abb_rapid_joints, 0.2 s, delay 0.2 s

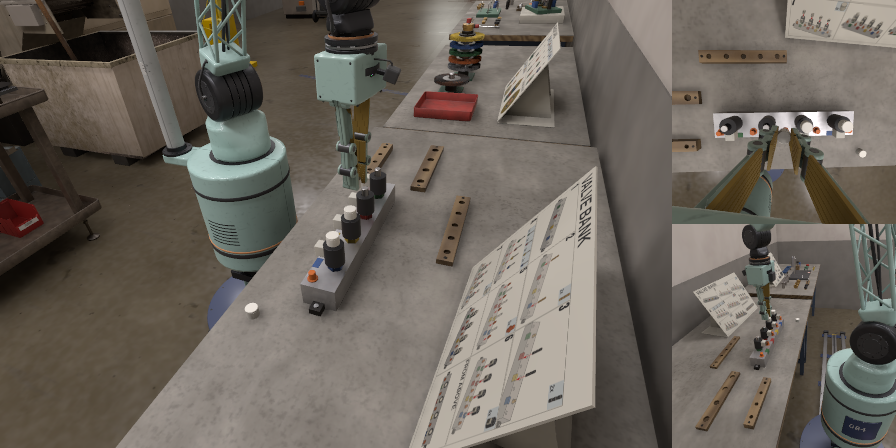R joints 115 13 130 -3 36 -15, -197 -457 177, -3 1 -100, -99 14 3, 23. Torso joints 37. Base. Camera -866 -736 582, 72 36 -59, 40 -91 -7
MoveAbsJ [115.3,13.3,130.4,-3.2,35.9,-14.9], vmax, fine, tool0;
g_MoveTo 22.9;
Set_torso [37.3];
Set_base [0.0,0.0,0.0];

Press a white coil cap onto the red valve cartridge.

MoveAbsJ [112.3,14.1,132.1,0.1,33.9,-14.6], vmax, fine, tool0;
g_MoveTo 0.0;
